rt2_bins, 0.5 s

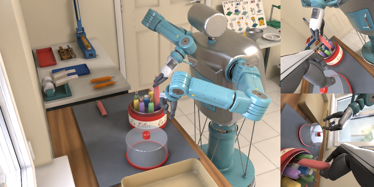R 471 72 246, 44 -44 -78, 73 68 3, 10, tips 15 29 125, 15 64 126, 6 44 68. L 513 265 210, 0 0 -100, -5 100 0, 16, tips 15 -25 125, 15 -69 125, 7 -43 74. Base. Camera 1002 1188 928, -32 -80 -51, -92 40 -4

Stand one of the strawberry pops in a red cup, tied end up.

0 126 131 76 128 128 128 255 128 128 128 128 128 128 128 128 128 128 128 128 128 128 128 212 128 128 128 128 128 128 128 128 128 128 128 128
